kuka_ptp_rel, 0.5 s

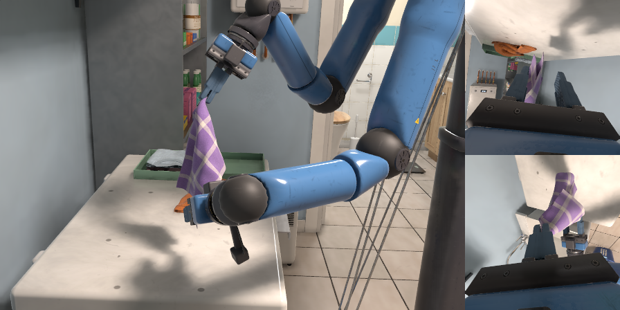R joints -45 31 106 -9 -103 -60, 521 173 336, 50 29 -82, -84 -9 -54, 3. L joints 36 13 78 62 -101 -94, 517 293 125, 36 -81 -47, 91 41 0, 47. Torso joints 787. Base. Camera 435 1150 502, 3 -96 -29, -100 -4 2

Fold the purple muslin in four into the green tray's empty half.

R: GRIP(0.0)
L: PTP_REL {A1 -4.93, A2 -0.44, A3 -3.57, A4 -0.50, A5 6.15, A6 -1.04}
L: GRIP(30.1)
